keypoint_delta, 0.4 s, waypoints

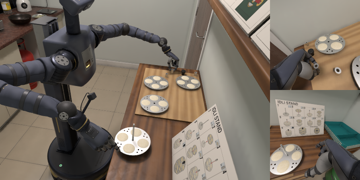R -70 660 548, 30 89 34, 75 0 -66, 64, tips 17 -8 124, 15 99 126, 6 44 74, -10 40 66, -21 38 55. L 331 772 1367, -5 94 -34, -99 0 16, 6, tips 15 -32 124, 15 -61 124, 7 -44 69, -9 -40 61, -21 -40 55. Base. Camera 1617, 3 58 81, 100 -5 0

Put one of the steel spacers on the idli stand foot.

R500500500503500496496500502t500501500i500501499m499500500r500500500l500500500 L476457441503502502492502503t501485495i502514495m500500496r499500496l500500498 B500500500
